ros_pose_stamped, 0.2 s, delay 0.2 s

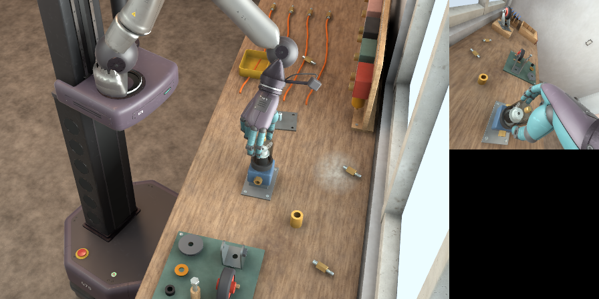R 529 14 143, 1 0 -100, 8 -100 0, 56, tips 16 11 125, 23 82 126, 6 83 125, -10 41 66, -22 39 60. Base. Camera 1037 -911 1179, -39 58 -71, 82 57 1
pose: {position: {x: 0.5286, y: 0.0139, z: 0.1429}, orientation: {x: -0.999, y: -0.042, z: -0.005, w: 0.000}}
gripper: {position: 0.0565}
thumb: {thumb_x: 0.0155, thumb_y: 0.0111, thumb_z: 0.1246}
index: {index_x: 0.0232, index_y: 0.0824, index_z: 0.1256}
middle: {middle_x: 0.0064, middle_y: 0.0827, middle_z: 0.1251}
ring: {ring_x: -0.0100, ring_y: 0.0405, ring_z: 0.0659}
little: {little_x: -0.0215, little_y: 0.0386, little_z: 0.0597}
base: {forward: 0.0000, left: 0.0000, turn_left: 0.000}

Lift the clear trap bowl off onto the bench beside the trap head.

pose: {position: {x: 0.5278, y: 0.0141, z: 0.1416}, orientation: {x: -1.000, y: -0.008, z: 0.001, w: 0.001}}
thumb: {thumb_x: 0.0153, thumb_y: 0.0109, thumb_z: 0.1242}
index: {index_x: 0.0232, index_y: 0.0831, index_z: 0.1256}
middle: {middle_x: 0.0059, middle_y: 0.0831, middle_z: 0.1251}
ring: {ring_x: -0.0100, ring_y: 0.0406, ring_z: 0.0655}
little: {little_x: -0.0211, little_y: 0.0391, little_z: 0.0594}
base: {forward: 0.0001, left: 0.0000, turn_left: 0.000}
